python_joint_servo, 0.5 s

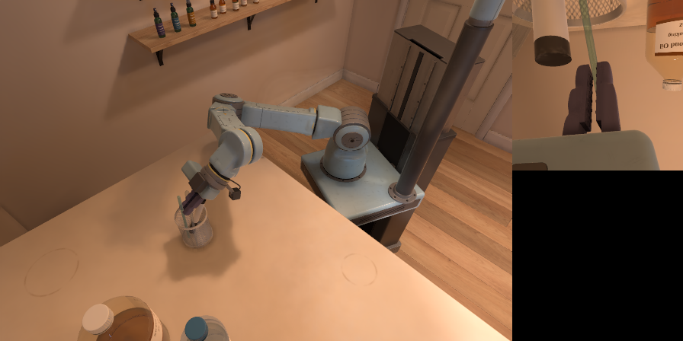R joints 25 81 114 111 93 -112 -85, 615 207 148, 78 18 -59, -32 94 -13, 5. Torso joints 416. Base. Camera 556 674 718, -16 -67 -72, -95 30 -6
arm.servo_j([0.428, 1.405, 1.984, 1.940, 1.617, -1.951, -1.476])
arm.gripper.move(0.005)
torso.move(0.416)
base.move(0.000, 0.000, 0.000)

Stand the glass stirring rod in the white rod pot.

arm.servo_j([0.432, 1.414, 1.981, 1.947, 1.608, -1.942, -1.485])
arm.gripper.move(0.003)
